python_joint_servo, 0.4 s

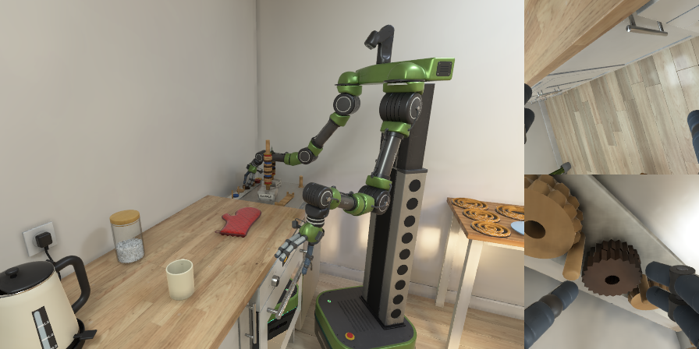R joints 45 30 59 -5 -43 -137, 585 -663 898, 40 10 -91, -24 97 0, 57, tips 0 -37 145, 12 37 147, -12 37 147. L joints 26 14 99 0 -110 0, 583 463 982, 61 29 -74, -66 -32 -68, 126, tips 0 75 145, 12 -74 147, -12 -74 147. Torso joints 713. Base. Camera 826 1223 1513, -18 -94 -28, -98 19 -1
right.servo_j([0.783, 0.518, 1.033, -0.094, -0.758, -2.395])
right.gripper.move(0.057)
right.move_thumb(0.000, -0.037, 0.145)
right.move_index(0.012, 0.037, 0.147)
right.move_middle(-0.012, 0.037, 0.147)
left.servo_j([0.454, 0.240, 1.722, 0.004, -1.916, -0.003])
left.gripper.move(0.126)
left.move_thumb(0.000, 0.075, 0.145)
left.move_index(0.012, -0.074, 0.147)
left.move_middle(-0.012, -0.074, 0.147)
torso.move(0.713)
base.move(0.000, 0.000, 0.000)

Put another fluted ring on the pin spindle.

right.servo_j([0.783, 0.525, 0.984, -0.099, -0.714, -2.388])
right.gripper.move(0.030)
right.move_thumb(0.000, -0.026, 0.144)
right.move_index(0.012, 0.027, 0.146)
right.move_middle(-0.012, 0.028, 0.146)
